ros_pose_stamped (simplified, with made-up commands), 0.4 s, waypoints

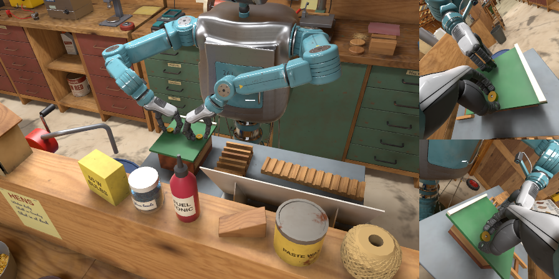R 435 -166 120, 0 1 -100, -14 99 1, 27, tips 15 25 124, 24 68 126, 6 68 125. L 438 -49 119, 0 1 -100, -39 92 1, 28, tips 15 -26 124, 24 -68 126, 7 -68 125. Base. Camera 1220 353 835, -69 -32 -64, -37 93 -6
right_pose: {position: {x: 0.4350, y: -0.1656, z: 0.1202}, orientation: {x: 0.072, y: -0.997, z: -0.003, w: 0.000}}
right_gripper: {position: 0.0275}
right_thumb: {thumb_x: 0.0148, thumb_y: 0.0252, thumb_z: 0.1245}
right_index: {index_x: 0.0238, index_y: 0.0676, index_z: 0.1257}
right_middle: {middle_x: 0.0064, middle_y: 0.0677, middle_z: 0.1252}
left_pose: {position: {x: 0.4382, y: -0.0489, z: 0.1192}, orientation: {x: -0.199, y: 0.980, z: 0.004, w: 0.001}}
left_gripper: {position: 0.0275}
left_thumb: {thumb_x: 0.0150, thumb_y: -0.0255, thumb_z: 0.1245}
left_index: {index_x: 0.0239, index_y: -0.0679, index_z: 0.1257}
left_middle: {middle_x: 0.0065, middle_y: -0.0682, middle_z: 0.1250}
base: {forward: 0.0000, left: 0.0000, turn_left: 0.000}

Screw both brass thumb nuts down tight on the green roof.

right_pose: {position: {x: 0.4357, y: -0.1652, z: 0.1201}, orientation: {x: 0.407, y: -0.914, z: 0.001, w: -0.001}}
right_gripper: {position: 0.0271}
right_thumb: {thumb_x: 0.0141, thumb_y: 0.0258, thumb_z: 0.1245}
right_index: {index_x: 0.0238, index_y: 0.0676, index_z: 0.1258}
right_middle: {middle_x: 0.0064, middle_y: 0.0675, middle_z: 0.1251}
left_pose: {position: {x: 0.4383, y: -0.0489, z: 0.1197}, orientation: {x: -0.521, y: 0.854, z: 0.001, w: 0.000}}
left_gripper: {position: 0.0274}
left_thumb: {thumb_x: 0.0148, thumb_y: -0.0256, thumb_z: 0.1245}
left_index: {index_x: 0.0239, index_y: -0.0678, index_z: 0.1258}
left_middle: {middle_x: 0.0065, middle_y: -0.0683, middle_z: 0.1249}
